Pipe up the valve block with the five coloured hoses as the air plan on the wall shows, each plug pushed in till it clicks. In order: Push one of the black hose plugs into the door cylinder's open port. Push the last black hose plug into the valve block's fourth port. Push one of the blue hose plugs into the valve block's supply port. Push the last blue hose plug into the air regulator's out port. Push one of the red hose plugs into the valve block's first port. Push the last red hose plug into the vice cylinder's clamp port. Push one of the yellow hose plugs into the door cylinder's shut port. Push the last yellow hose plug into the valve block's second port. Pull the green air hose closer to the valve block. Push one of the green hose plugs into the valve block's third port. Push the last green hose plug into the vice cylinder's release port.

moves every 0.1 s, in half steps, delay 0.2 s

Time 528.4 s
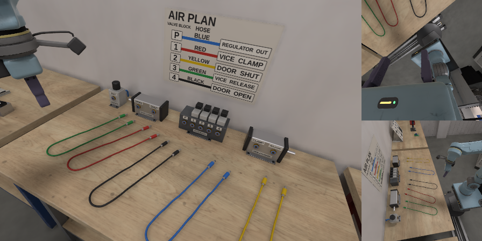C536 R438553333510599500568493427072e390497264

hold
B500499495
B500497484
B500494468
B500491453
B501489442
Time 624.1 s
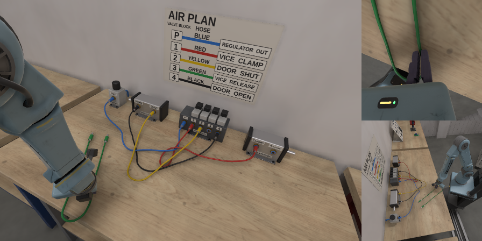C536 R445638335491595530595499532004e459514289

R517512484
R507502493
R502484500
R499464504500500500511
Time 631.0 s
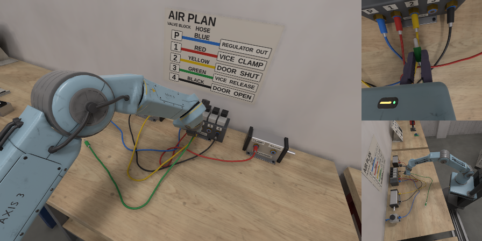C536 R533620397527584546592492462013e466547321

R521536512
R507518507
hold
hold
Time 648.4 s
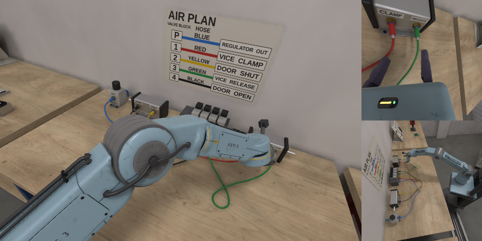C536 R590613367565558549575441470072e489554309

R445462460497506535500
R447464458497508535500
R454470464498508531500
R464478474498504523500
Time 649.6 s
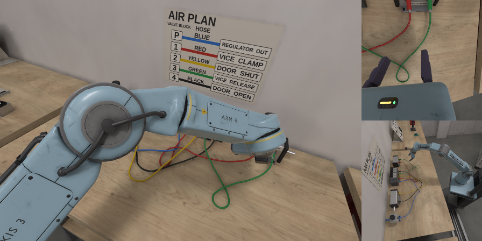C536 R575603355544579543589469465072e478540307

hold
hold
hold
hold
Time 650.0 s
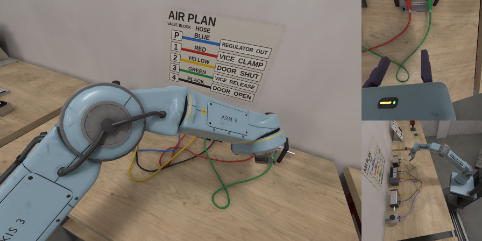C536 R575603355544579543589469465072e478540307

done
